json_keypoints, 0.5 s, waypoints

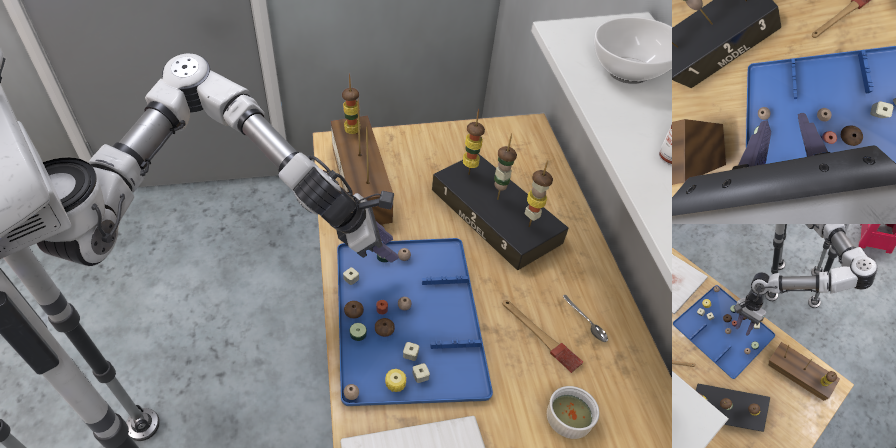R 740 -213 110, 53 -23 -82, -39 -92 0, 39. Base. Camera 277 -837 1044, 33 58 -74, 84 -54 -5
{"arm": {"points": [676.5, -185.9, 208.4, 751.6, -186.1, 110.2, 728.4, -240.3, 110.3]}, "base": [0.0, 0.0, 0.000]}

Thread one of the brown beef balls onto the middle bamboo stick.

{"arm": {"points": [648.0, -255.5, 149.2, 737.5, -261.9, 64.3, 714.3, -316.2, 64.5]}, "base": [0.1, 0.0, 0.000]}
